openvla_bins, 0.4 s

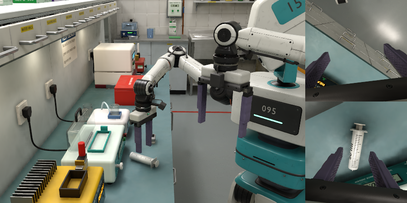R -37 188 1332, 0 94 33, -54 28 -79, 62. L 195 68 906, 0 94 33, 68 24 -69, 128. Camera 698, 0 -94 -33

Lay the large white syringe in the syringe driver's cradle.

128 155 137 128 128 128 123 128 128 128 128 128 128 255
